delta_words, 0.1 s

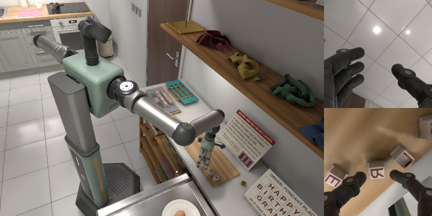R 321 1023 763, -1 100 -5, -30 -5 -95, 34, tips 0 -27 145, 23 103 129, 0 25 147, -23 103 129. L -727 1108 1554, -1 100 0, -87 -1 49, 40, tips 0 29 145, 23 -28 147, 0 -28 147, -23 -28 147. Base. Camera 1104, 4 66 75, 100 -6 0

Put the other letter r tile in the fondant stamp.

R left 1 down 11 away 1 tipaway 0 close 7t500505499i500499500m500494498r500499501 L right 0 tipaway 0 open 1t500500500i500501500m500501500r500501500
